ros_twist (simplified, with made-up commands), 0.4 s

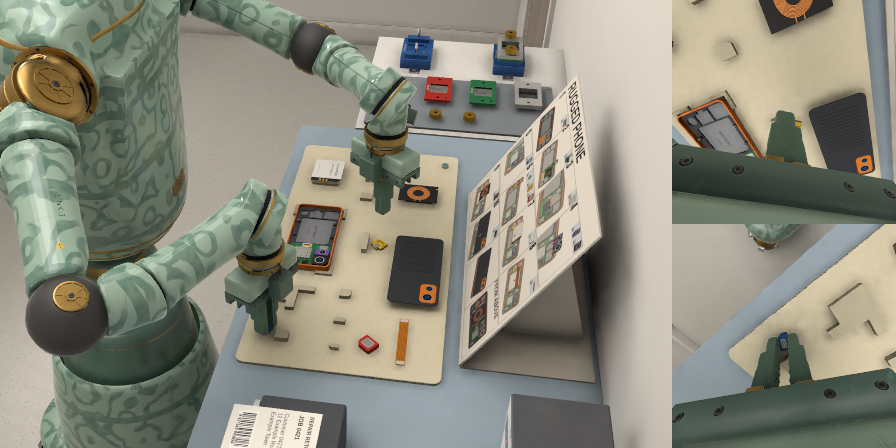R 364 -264 21, 0 1 -100, 43 90 1, 11. L 509 -3 62, 0 0 -100, 82 -57 0, 0. Base. Camera 612 -1141 924, -12 77 -62, 99 16 0

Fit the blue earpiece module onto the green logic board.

right_twist: {linear: {x: 0.000, y: 0.005, z: 0.044}, angular: {x: 0.00, y: 0.00, z: 0.00}}
right_gripper: {position: 0.008}
left_twist: {linear: {x: 0.000, y: 0.000, z: 0.000}, angular: {x: 0.00, y: 0.00, z: 0.00}}
left_gripper: {position: 0.000}
cmd_vel: {linear: {x: 0.000, y: 0.000}, angular: {z: 0.000}}
